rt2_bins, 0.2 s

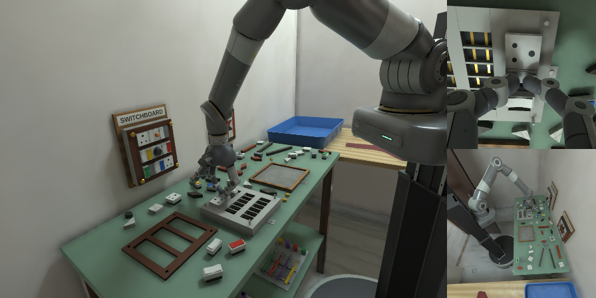R 561 -112 891, 0 1 -100, 78 -62 -1, 3, tips 0 -14 173, 30 123 159, 0 12 176, -30 123 159. Base. Camera 532 602 1291, 2 -94 -33, -100 0 -8

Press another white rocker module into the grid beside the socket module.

0 128 127 126 128 128 128 255 128 127 128 128 125 130 128 128 128 128 125 130 128 128 128
